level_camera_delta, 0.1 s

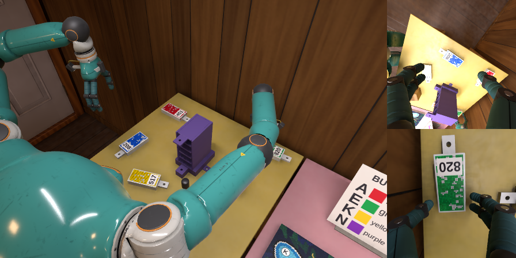R 273 801 694, 15 98 -10, -54 0 -84, 69, tips 0 -44 145, 12 43 147, -12 43 147. L -308 574 709, 9 100 -2, 19 0 98, 102, tips 0 60 146, 12 -59 147, -12 -59 147. Base. Camera 832, 0 72 69, 100 0 0

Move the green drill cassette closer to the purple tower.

R500508500500500500501t500499500i500500500m500500500 L500500500500500500501t500500500i500500500m500500500 B500500500
